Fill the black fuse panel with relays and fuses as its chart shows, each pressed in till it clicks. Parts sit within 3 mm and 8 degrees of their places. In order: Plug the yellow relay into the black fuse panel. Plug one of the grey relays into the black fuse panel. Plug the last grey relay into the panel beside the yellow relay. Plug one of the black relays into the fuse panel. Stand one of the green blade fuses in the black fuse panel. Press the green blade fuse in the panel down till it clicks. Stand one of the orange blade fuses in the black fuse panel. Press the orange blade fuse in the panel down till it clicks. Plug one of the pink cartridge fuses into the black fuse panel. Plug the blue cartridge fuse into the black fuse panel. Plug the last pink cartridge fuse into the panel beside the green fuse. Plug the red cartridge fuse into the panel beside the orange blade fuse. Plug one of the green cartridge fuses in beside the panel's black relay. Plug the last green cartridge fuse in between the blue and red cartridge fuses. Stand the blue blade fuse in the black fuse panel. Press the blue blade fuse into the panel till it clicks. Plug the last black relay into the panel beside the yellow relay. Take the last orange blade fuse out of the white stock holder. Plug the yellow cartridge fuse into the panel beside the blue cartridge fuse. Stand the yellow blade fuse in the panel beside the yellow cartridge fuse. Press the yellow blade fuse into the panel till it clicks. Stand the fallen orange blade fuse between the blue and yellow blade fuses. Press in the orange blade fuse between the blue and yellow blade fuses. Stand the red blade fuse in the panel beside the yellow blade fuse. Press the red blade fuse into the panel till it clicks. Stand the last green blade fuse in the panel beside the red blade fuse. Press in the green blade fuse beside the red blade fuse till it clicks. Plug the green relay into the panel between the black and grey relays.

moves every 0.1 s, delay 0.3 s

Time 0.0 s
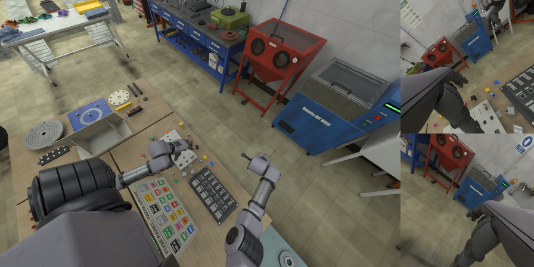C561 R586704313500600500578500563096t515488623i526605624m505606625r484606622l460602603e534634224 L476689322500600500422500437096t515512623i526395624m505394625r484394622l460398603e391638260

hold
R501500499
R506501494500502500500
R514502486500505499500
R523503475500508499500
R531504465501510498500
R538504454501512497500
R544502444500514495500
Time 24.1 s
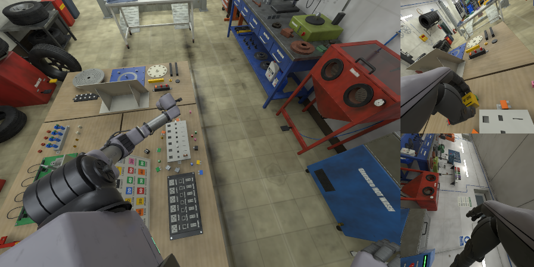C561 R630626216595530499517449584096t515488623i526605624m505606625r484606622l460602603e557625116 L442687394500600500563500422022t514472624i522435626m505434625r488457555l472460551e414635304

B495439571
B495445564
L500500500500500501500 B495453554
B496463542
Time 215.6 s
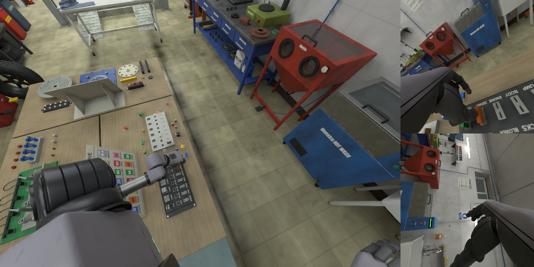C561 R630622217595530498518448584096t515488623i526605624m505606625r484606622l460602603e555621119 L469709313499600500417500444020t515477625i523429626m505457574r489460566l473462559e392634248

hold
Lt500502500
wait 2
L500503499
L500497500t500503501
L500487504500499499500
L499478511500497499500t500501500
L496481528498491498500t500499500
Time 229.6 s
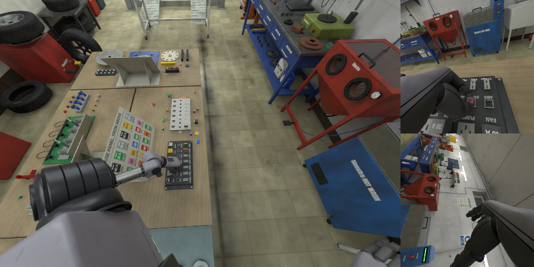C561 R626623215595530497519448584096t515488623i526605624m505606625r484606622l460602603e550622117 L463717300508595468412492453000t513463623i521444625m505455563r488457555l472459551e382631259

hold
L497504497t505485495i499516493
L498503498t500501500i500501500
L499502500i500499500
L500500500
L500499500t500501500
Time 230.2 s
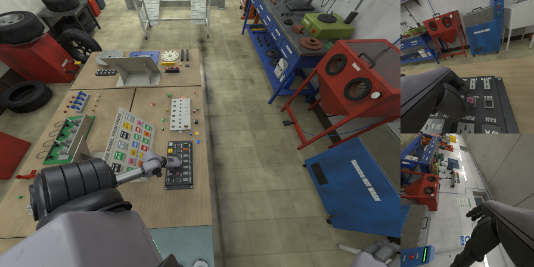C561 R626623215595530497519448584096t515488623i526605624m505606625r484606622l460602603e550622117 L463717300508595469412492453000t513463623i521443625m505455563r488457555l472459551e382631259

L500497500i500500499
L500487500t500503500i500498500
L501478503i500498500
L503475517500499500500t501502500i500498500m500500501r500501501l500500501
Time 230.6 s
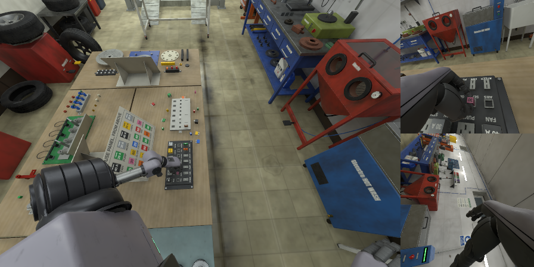C561 R626623215595530497519448584096t515488623i526605624m505606625r484606622l460602603e550622117 L463717300507595468412491453002t513465623i521441626m505455563r488457555l472459551e382632259

L507479531499498499500t501502501i500498500m500501505r500502505l500501504
L510485543499498499500t501504501i500496500m500502507r500503506l501503505
L511492549499498500500m500501507r500502507l501502506
L512496553499497500500t501502500m500500506r500501505
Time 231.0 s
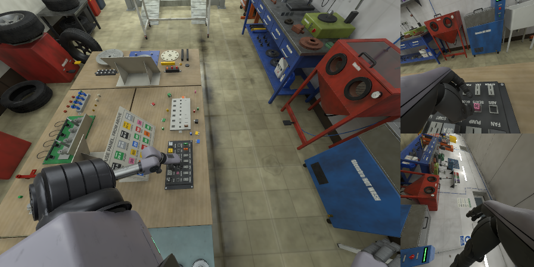C561 R626623215595530497519449584096t515488623i526605624m505606625r484606622l460602603e550622117 L464708305508595468413491452006t513468623i522439625m505455564r488457556l472459551e378628265

L512498555500496500500r500500504l500500503
L510499553500496500500
L509500552500496500500m500500501
L509501553501495500500
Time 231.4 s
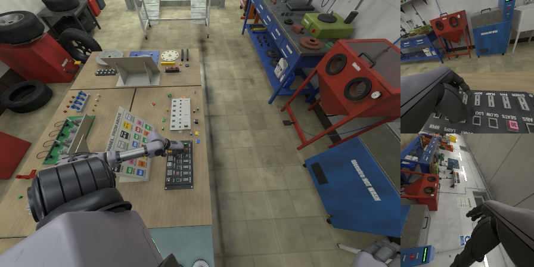C561 R626623215595530497519448584096t515488623i526605624m505606625r484606622l460602603e550622117 L469705326510594467414491449010t514471624i522436625m505457573r489460564l473462558e381626283

L510503554501494501500
L509506552501494501500
L509508551502495500500
L508509550502495500500
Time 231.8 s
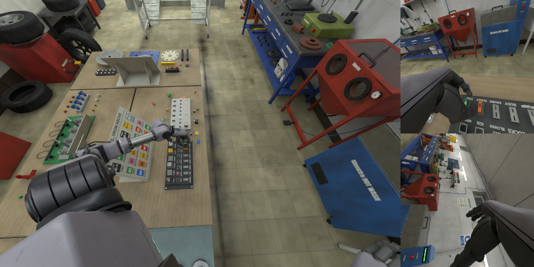C561 R626623215595530497519448584096t515488623i526605624m505606625r484606622l460602603e550622117 L473705348512594467418491444010t515471624i522435625m505457574r489460566l473462559e391629295

L507510548502494501500
L505509538502495501500
L504507526502496501500
L502504514
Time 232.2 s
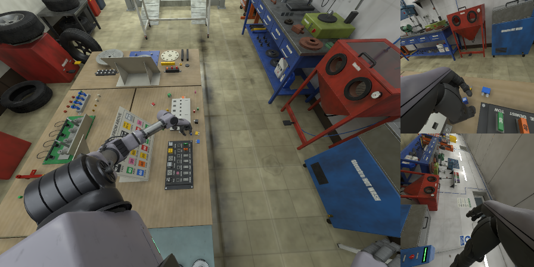C561 R626623215595530497519448584096t515488623i526605624m505606625r484606622l460602603e550622117 L477708370514594469423491437010t515471624i522435625m505457574r489460566l473462559e408634304

hold
hold
hold
hold
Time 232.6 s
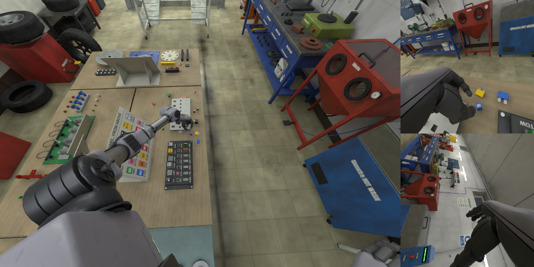C561 R626623215595530497519448584096t515488623i526605624m505606625r484606622l460602603e550622117 L478711379515595471426491434010t515471624i522435625m505457574r489460566l473462559e420635309

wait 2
L501501499500497500500
L502503497500493500500
L502506495500491500500
L503508495500491500500
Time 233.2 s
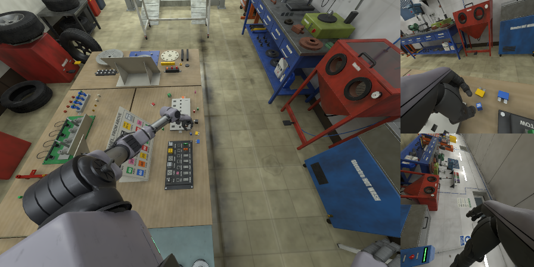C561 R626623215595530497519448584096t515488623i526605624m505606625r484606622l460602603e550622117 L478711379515595472426492434010t515471624i522435625m505457574r489460566l473462559e420635309

L503510496500492500500
L503513496501492500500
L501517497
L501520498500498500500
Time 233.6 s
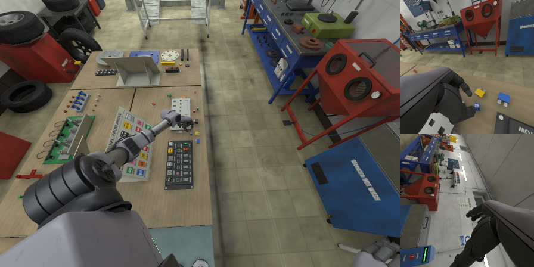C561 R626623215595530497519449584096t515488623i526605624m505606625r484606622l460602603e550622117 L479713378518595473434491426010t515471624i522435625m505457574r489460566l473462559e419637305

L501517501
L500513501
L499508500
L499506500
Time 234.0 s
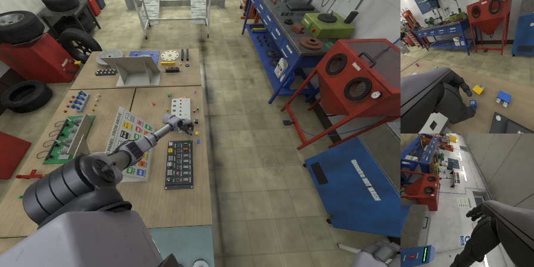C561 R626623215595530497519449584096t515488623i526605624m505606625r484606622l460602603e550622117 L480719377520595475439492421010t515471624i522435625m505457574r489460566l473462559e422640303

hold
hold
hold
Lt501497500i500503500
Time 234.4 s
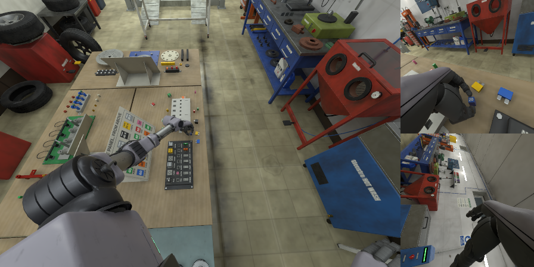C561 R626623215595530497519448584096t515488623i526605624m505606625r484606622l460602603e550622117 L480724377520595475439492421010t515471624i522435625m505457574r489460566l473462559e426641303

Lt500496500i499504500
Lt500496500
Lt500497500i500504500
Lt500497500i500504500
Lt500497500i500504500
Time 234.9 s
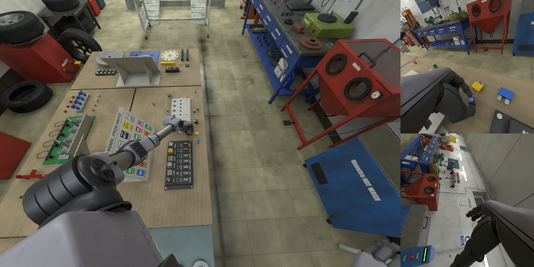C561 R626623215595530497519448584096t515488623i526605624m505606625r484606622l460602603e550622117 L480724377520595475439492421007t515469624i522438625m505457574r489460566l473462559e426641303

Lt500496500
Lt501497499i500504499
Lt501494498i499508497m500500498r500500498l500500499
Lt501490496i499512495m500500497r500500497l500500497
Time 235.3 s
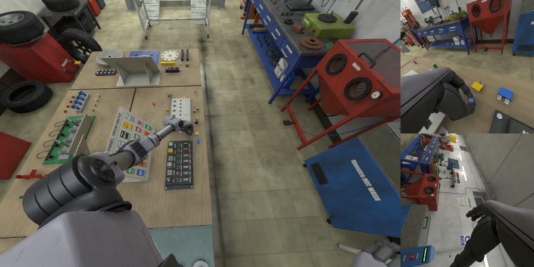C561 R626623215595530497519448584096t515488623i526605624m505606625r484606622l460602603e550622117 L480724377520595475439492421002t515466624i521441626m505457574r489460566l473462559e426641303

L500499500i499510496m500500497r500500497
L500498500t501489497i499511496m500500497r500500497l500500498
L500495500t502489497m500500497r500500497l500500498
L500491500m500500497r500500497l500500498
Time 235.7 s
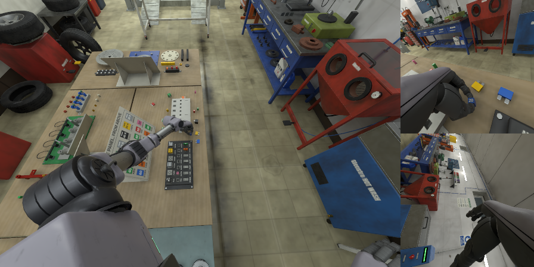C561 R626623215595530497519449584096t515488623i526605624m505606625r484606622l460602603e550622117 L480724377520595475439492421000t515465624i521443625m505457572r489460564l473462558e426641303

L500487500t503490497m500500497r500499497l500500498
L500483500
L500480500m500500497r500499498l500499498
L500482500
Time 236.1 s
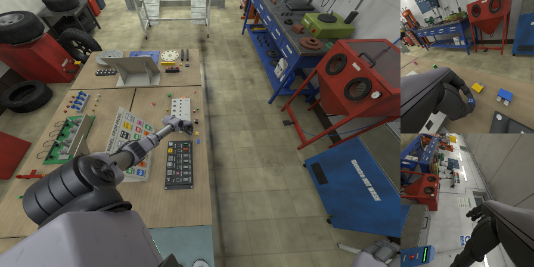C561 R626623215595530497519448584096t515488623i526605624m505606625r484606622l460602603e550622117 L480722377520595475439492421000t514464624i521443625m505457569r489460561l473462555e424640303

L500486500m500499497r500499498l500499498
hold
hold
hold
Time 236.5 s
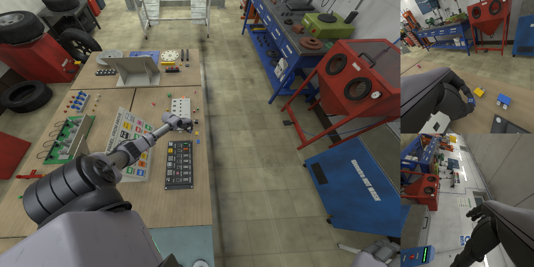C561 R626623215595530497519448584096t515488623i526605624m505606625r484606622l460602603e550622117 L480714377519595475439492421000t514464624i521443625m505457565r488459557l473461552e419639303

L497494490500503500500t504486495i499515494m500499500r500499500l500499500
L492487478500506500500t504484495i499516493
L486482466499509500500i499516493
L485479457499512500500
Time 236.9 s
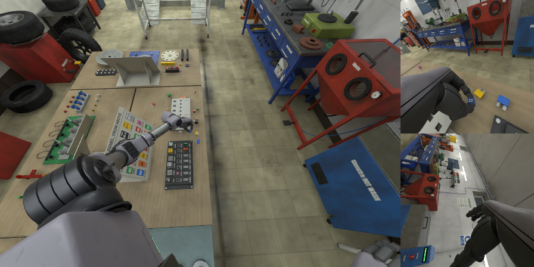C561 R626623215595530497519449584096t515488623i526605624m505606625r484606622l460602603e550622117 L480713377519595475439492421000t514464624i521443625m505456563r488458556l472461551e417639303

L485480452499513500500
L485484448498513500500
L484491447498513501500
L484497446499513501500
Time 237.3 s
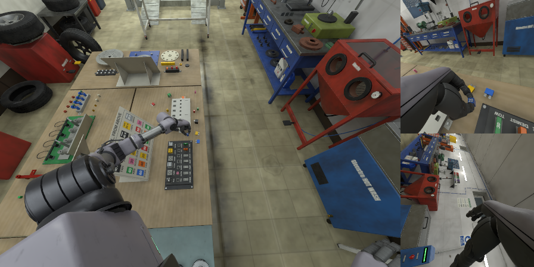C561 R626623215595530497519448584096t515488623i526605624m505606625r484606622l460602603e550622117 L475706364516595473430491429000t514464624i521443625m505455563r488457556l472460551e402634299

L484503445499512501500
L485508447499511501500
L487513454500510501500
L489517464500508500500
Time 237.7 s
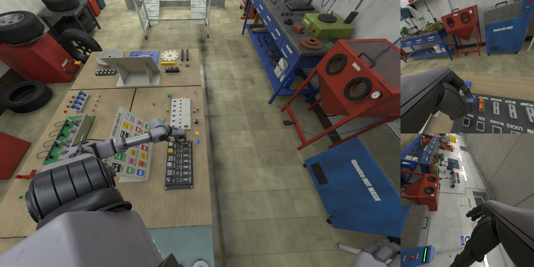C561 R626623215595530497519448584096t515488623i526605624m505606625r484606622l460602603e550622117 L469701345510595470420490441000t514464624i521443625m505455563r488457556l472460551e385623295

L494519479499505500500
L498518493
L501515500
L500511501
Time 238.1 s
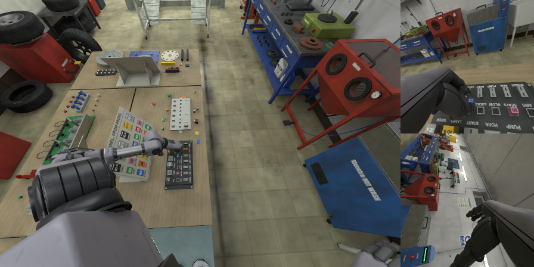C561 R626623215595530497519449584096t515488623i526605624m505606625r484606622l460602603e550622117 L463706323504595470411489455000t514464624i521443625m505455563r488457556l472460551e379622285

L499506500
hold
hold
hold
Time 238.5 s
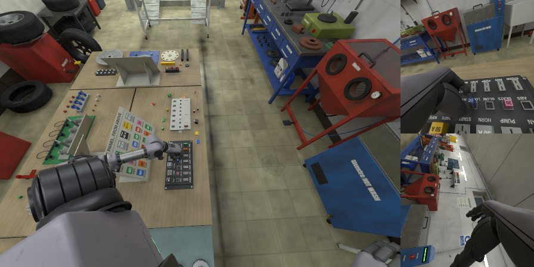C561 R626623215595530497519448584096t515488623i526605624m505606625r484606622l460602603e550622117 L462712321503595469411489457000t514464624i521443625m505455563r488457556l472460551e382628281

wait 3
L501501500
hold
L501502500
L500502501
L500503500
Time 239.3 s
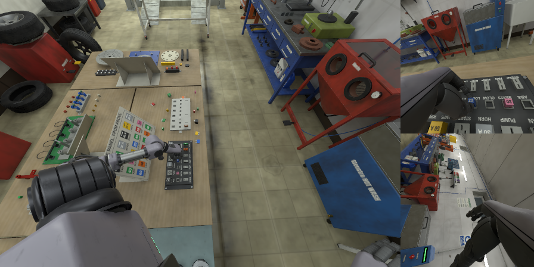C561 R626623215595530497519448584096t515488623i526605624m505606625r484606622l460602603e550622117 L462713321503595469411488456000t514464624i521443625m505455563r488457556l472460551e382628280

L500503499
L499503499
L499503500
L499503500
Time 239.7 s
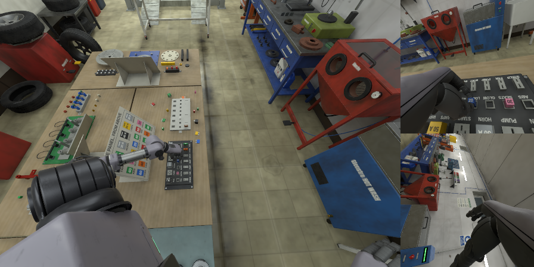C561 R626623215595530497519448584096t515488623i526605624m505606625r484606622l460602603e550622117 L462714321503595469411489456000t514464624i521443625m505455563r488457556l472460551e383629280

hold
L499502499500501500500
hold
hold
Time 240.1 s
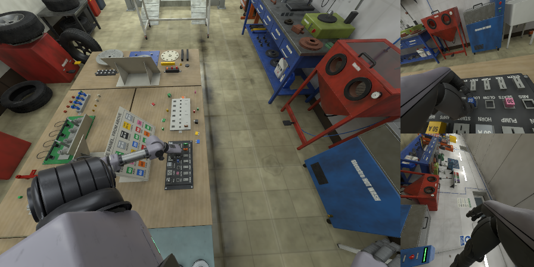C561 R626623215595530497519448584096t515488623i526605624m505606625r484606622l460602603e550622117 L462715321503595469411489456000t514464624i521444625m505455563r488457556l472460551e383629279

L499503498500497500500t505481492i499519491
L499504498500496500500t506472487i498528485
L498505497500497500500t506471486i498529484
L498506497
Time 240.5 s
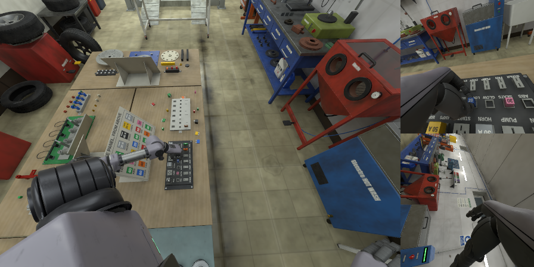C561 R626623215595530497519448584096t515488623i526605624m505606625r484606622l460602603e550622117 L462715321503595469410489457000t514464624i521444625m505455563r488457556l472460551e383629280

L498506497
L498506498
L498506498
hold
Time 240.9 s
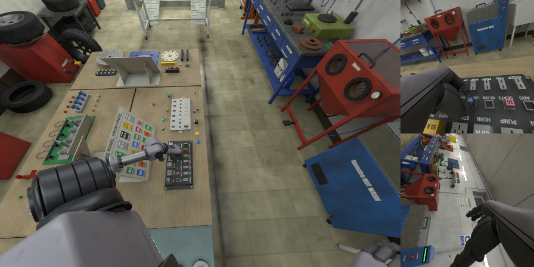C561 R626623215595530497519448584096t515488623i526605624m505606625r484606622l460602603e550622117 L462716320505595469412490454000t513462623i521444625m505455563r488457556l472460551e383630278

hold
L498506496499497501500
L497507495499496501500
L497507495500497500500
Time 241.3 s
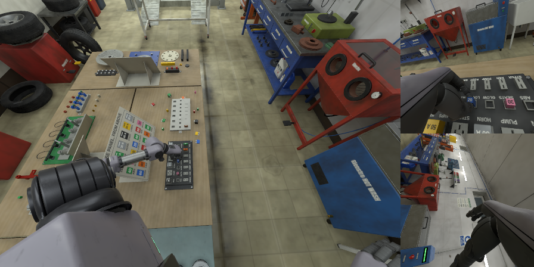C561 R626623215595530497519448584096t515488623i526605624m505606625r484606622l460602603e550622117 L462716321505595469412490454000t513462623i521444625m505455563r488457556l472460551e383630278

L497508496
L497508496
Lt509473488
L497505496
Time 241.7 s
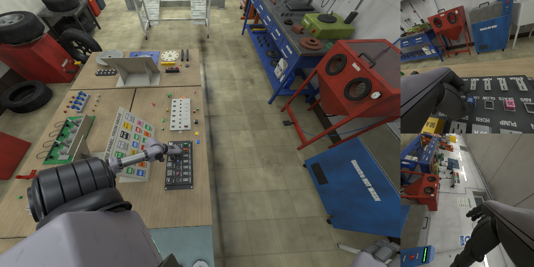C561 R626623215595530497519448584096t515488623i526605624m505606625r484606622l460602603e550622117 L462716320507595469414490450000t513462623i521444625m505455563r488457556l472460551e383630277

L497506496
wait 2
L498504497t505486495i499516493
L499503498t500499500i500501500
L500502499t500501500i500499500
L500500500
Lt501501500i500500499
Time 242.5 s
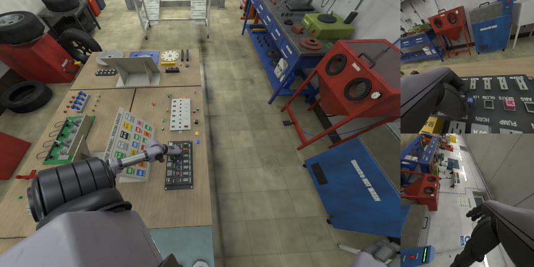C561 R626623215595530497519448584096t515488623i526605624m505606625r484606622l460602603e550622117 L462717320507595469414490450000t513462623i521443625m505455563r488457556l472460551e383630276

L500497501
L500487501t501503500i500498500
L500475501i500497500
L500467500t500502499i500498500m500500501
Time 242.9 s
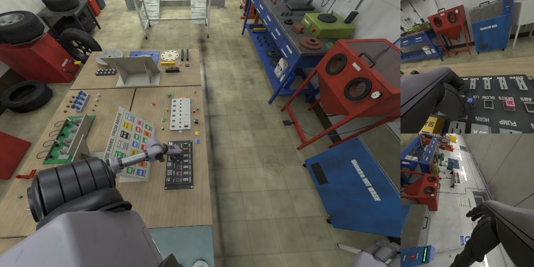C561 R626623215595530497519448584096t515488623i526605624m505606625r484606622l460602603e550622117 L462717320506595469414489450002t512464623i522441625m505455563r488457556l472460551e384630277

L500467499t501502500m500501505r500502504l500501504
L500479500t501502501m500500506r500503506
L500492500i500499500m500500506r500503507l500501505
Lt501501501m500501505r500501505l500501504
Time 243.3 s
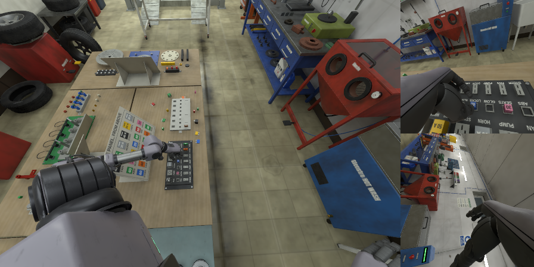C561 R626623215595530497519448584096t515488623i526605624m505606625r484606622l460602603e550622117 L462708321506595469414489450006t513467623i522439625m505455563r488457556l472460551e378624281

Lm500501504r500500504l500501504
Lm500501503l500501502 B500501499
B503505497
Lm500500501 B507514493
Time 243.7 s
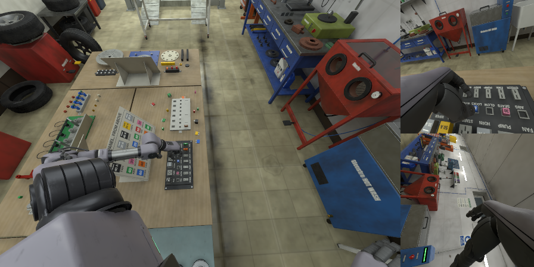C561 R626623215595530497519449584096t515488623i526605624m505606625r484606622l460602603e550622117 L462702320506595469414489450008t514469624i522438625m505456571r489460564l473461557e375618285

B512524487
B517533481
B522541476
B526548473
